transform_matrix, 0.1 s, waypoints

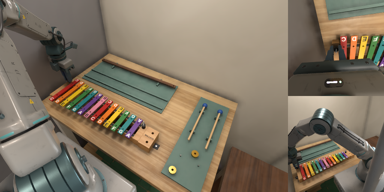R 395 440 889, -1 -1 -100, 0 -100 1, 14. Camera 67 -213 1436, 58 36 -73, 53 -85 1
matrix: 1.000 -0.001 -0.008 0.395 -0.001 -1.000 -0.006 0.440 -0.008 0.006 -1.000 0.889; gripper: 0.014

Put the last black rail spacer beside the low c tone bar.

matrix: 1.000 0.005 -0.008 0.395 0.005 -1.000 -0.002 0.440 -0.008 0.002 -1.000 0.881; gripper: 0.009
